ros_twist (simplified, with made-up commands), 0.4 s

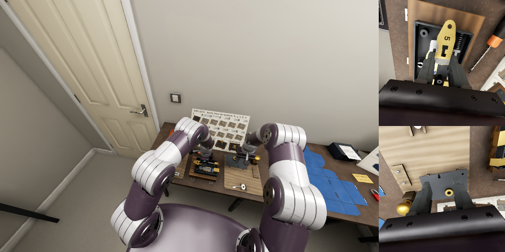R 496 -213 1021, 1 0 -100, -2 100 0, 42. L 456 16 985, 0 0 -100, 100 3 0, 29. Base. Camera 23 17 1749, 69 16 -70, 22 -98 0

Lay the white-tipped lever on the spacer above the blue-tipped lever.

right_twist: {linear: {x: 0.000, y: -0.001, z: 0.000}, angular: {x: 0.00, y: 0.00, z: 0.00}}
right_gripper: {position: 0.042}
left_twist: {linear: {x: -0.038, y: -0.112, z: -0.019}, angular: {x: 0.00, y: -0.01, z: -0.02}}
left_gripper: {position: 0.020}
cmd_vel: {linear: {x: 0.000, y: 0.000}, angular: {z: 0.000}}
